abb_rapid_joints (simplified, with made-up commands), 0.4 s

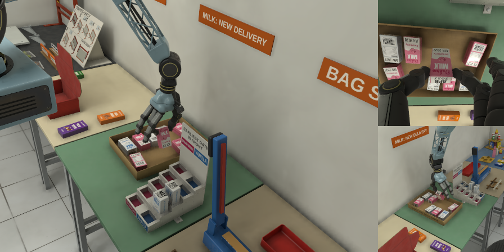R joints -38 79 -34 94 -108 -37 -33, 680 146 141, -5 1 -100, -99 11 5, 42, tips 0 -34 176, 30 99 174, 0 32 178, -30 100 173. Torso joints 888. Camera -39 -698 925, 59 57 -57, 73 -67 8
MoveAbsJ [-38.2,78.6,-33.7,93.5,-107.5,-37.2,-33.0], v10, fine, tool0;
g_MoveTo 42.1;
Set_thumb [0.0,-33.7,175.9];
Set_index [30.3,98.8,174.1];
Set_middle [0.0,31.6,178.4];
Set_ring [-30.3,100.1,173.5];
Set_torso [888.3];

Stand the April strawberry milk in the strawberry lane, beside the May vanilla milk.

MoveAbsJ [-35.8,76.7,-31.7,97.1,-103.5,-36.2,-34.9], v50, fine, tool0;
g_MoveTo 26.4;
Set_thumb [0.0,-24.7,173.9];
Set_index [30.3,97.4,175.1];
Set_middle [0.0,18.6,174.4];
Set_ring [-30.3,98.4,174.5];
